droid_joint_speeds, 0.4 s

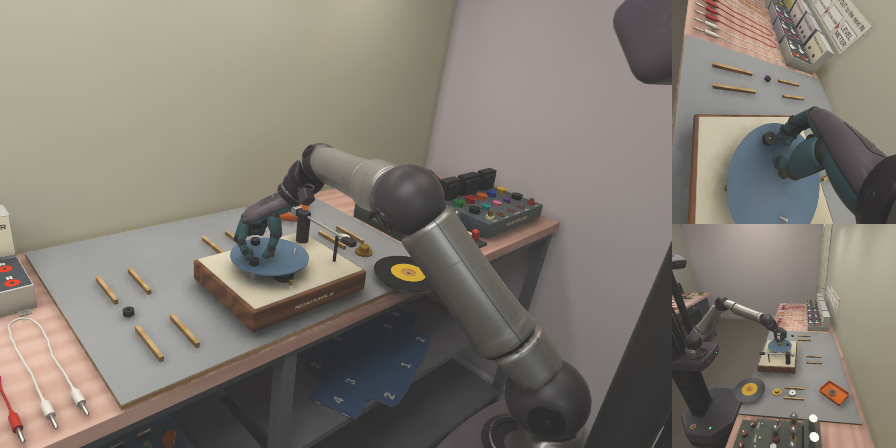R joints -26 46 -51 69 71 72 -82, 667 91 125, 0 0 -100, 61 79 0, 20, tips 15 31 123, 24 68 126, 6 65 125, -10 40 65, -22 39 59. Torso joints 592. Base. Camera -115 644 637, 65 -64 -41, -66 -74 11

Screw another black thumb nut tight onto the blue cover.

[-0.35, -0.20, -0.05, 0.35, -0.08, -0.20, 0.03, 0.76, -0.001, -0.015, 0.003, 0.001, 0.006, 0.001, 0.001, 0.010, 0.003, 0.000, -0.002, 0.005, 0.000, -0.001, 0.005, -0.001, 0.001, -0.002, -0.007]
